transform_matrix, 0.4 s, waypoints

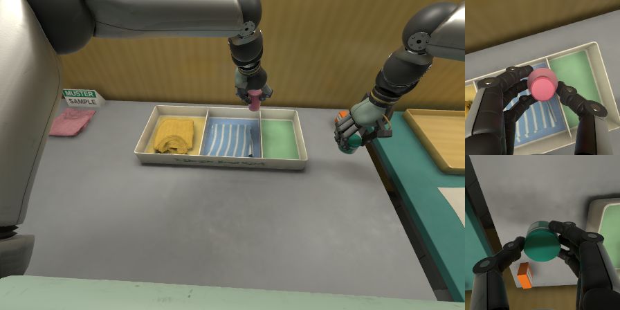R 542 -338 120, -1 1 -100, 1 100 1, 47, tips 0 -33 145, 23 18 146, 0 31 147, -23 24 146. L 692 -42 166, 43 -17 -89, -37 -93 -1, 35, tips 0 26 145, 23 -22 147, 0 -27 146, -23 -9 147. Base. Head 3 52. Camera 131 2 560, 61 3 -79, 5 -100 0
right matrix: -1.000 0.013 -0.009 0.542 0.013 1.000 0.006 -0.338 0.009 0.006 -1.000 0.120; gripper: 0.047; thumb: 0.000 -0.033 0.145; index: 0.023 0.018 0.146; middle: 0.000 0.031 0.147; ring: -0.023 0.024 0.146
left matrix: 0.822 -0.369 0.433 0.692 -0.330 -0.929 -0.166 -0.042 0.463 -0.006 -0.886 0.166; gripper: 0.035; thumb: 0.000 0.026 0.145; index: 0.023 -0.022 0.147; middle: 0.000 -0.027 0.146; ring: -0.023 -0.009 0.147
base: 0.000 0.000 0.000
head: 0.051 0.907

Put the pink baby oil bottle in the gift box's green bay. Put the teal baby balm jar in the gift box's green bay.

right matrix: -1.000 0.012 -0.009 0.548 0.012 1.000 0.005 -0.333 0.009 0.005 -1.000 0.124; gripper: 0.032; thumb: 0.000 -0.023 0.143; index: 0.023 0.012 0.145; middle: 0.000 0.025 0.146; ring: -0.023 0.018 0.145
left matrix: 0.798 -0.431 0.420 0.693 -0.384 -0.902 -0.197 -0.097 0.464 -0.004 -0.886 0.164; gripper: 0.020; thumb: 0.000 0.018 0.143; index: 0.023 -0.015 0.145; middle: 0.000 -0.022 0.145; ring: -0.023 -0.009 0.146
